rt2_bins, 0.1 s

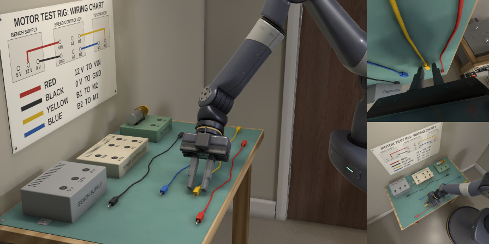R 576 154 20, 30 64 -71, -90 43 0, 22. Base. Camera 730 1176 524, -11 -94 -32, -99 12 -1

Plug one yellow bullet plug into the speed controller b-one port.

0 128 128 128 128 128 128 203 128 128 128
